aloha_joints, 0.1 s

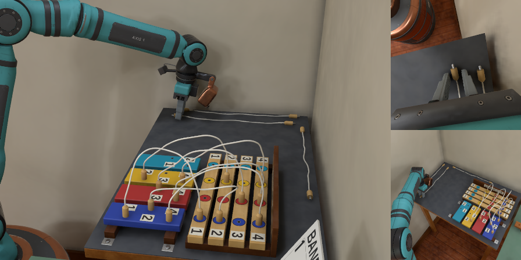R joints 3 12 99 6 77 35, 728 -15 15, -13 11 -98, 65 76 0, 27. Base. Camera 45 -1278 642, 46 78 -43, 86 -51 0
[0.057, 0.207, 1.730, 0.109, 1.340, 0.612, 0.25, 0.000, 0.000, 0.000]

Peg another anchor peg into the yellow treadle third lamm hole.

[0.056, 0.207, 1.728, 0.108, 1.344, 0.605, 0.00, 0.000, 0.000, 0.000]
